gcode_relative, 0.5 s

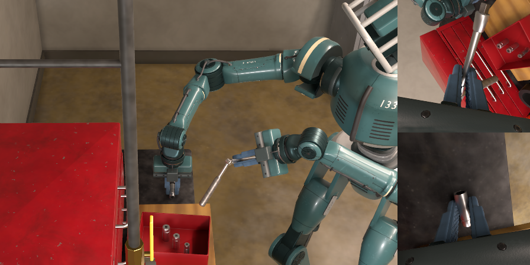R 505 -367 13, -2 -1 -100, -68 74 1, 16. L 529 -119 308, 27 -78 -57, 38 63 -68, 7. Camera 1530 587 1426, -58 -49 -65, -67 74 4

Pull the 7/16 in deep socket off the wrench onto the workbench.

T1 G91 G1 X-0.1 Y0.0 Z0.0 A0.2 B-0.4 C0.0 S32.0
T2 G91 G1 X0.0 Y0.0 Z0.0 A0.0 B0.0 C0.0 S0.0
